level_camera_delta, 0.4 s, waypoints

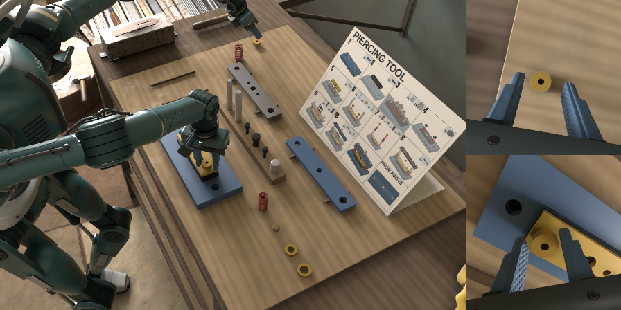R -72 978 804, 1 100 0, -96 1 29, 35. L 66 991 1392, 45 87 23, 46 0 -89, 42. Base. Camera 1065, 0 76 65, 100 1 0

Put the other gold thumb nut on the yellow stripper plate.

R500500500500476500500 L500500500 B500500500
